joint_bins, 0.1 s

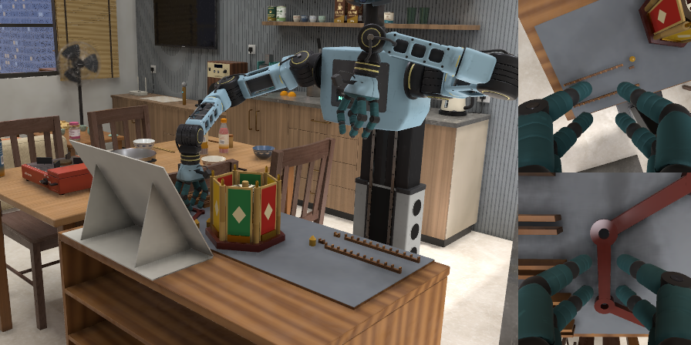R joints 49 64 -71 90 73 -71 25, 457 -371 28, 0 0 -100, 100 1 0, 23, tips 18 -20 131, 19 20 131, -19 20 131, -19 -20 131. L joints 101 60 -79 124 99 -96 135, 409 186 333, 16 -6 -98, -35 -94 0, 24, tips 19 20 131, 19 -20 131, -19 -20 131, -19 20 131. Torso joints 790. Base. Camera 1582 962 590, -71 -66 -25, -68 73 2

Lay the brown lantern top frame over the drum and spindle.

128 128 128 128 128 128 128 55 128 128 128 128 128 128 128 128 128 128 128 128 128 128 128 128 128 128 128 54 128 128 128 128 128 128 128 128 128 128 128 128 128 128 128 128
